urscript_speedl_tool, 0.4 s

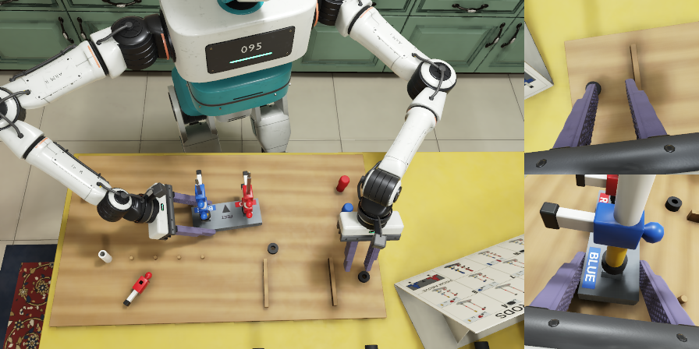R -93 1072 380, 75 65 12, 16 0 -99, 70. L 274 995 241, 1 93 -37, -100 0 -4, 38. Base. Camera 1103, 4 90 43, 100 -5 0

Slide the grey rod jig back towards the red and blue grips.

speedl(in_tool([0.072, -0.008, 0.089, -0.12, 0.00, 0.09]), a=5) # right
rq_move(136) # right
speedl(in_tool([0.000, 0.000, 0.000, 0.00, 0.00, 0.00]), a=5) # left
rq_move(179) # left
set_base([0.000, 0.000, 0.000])
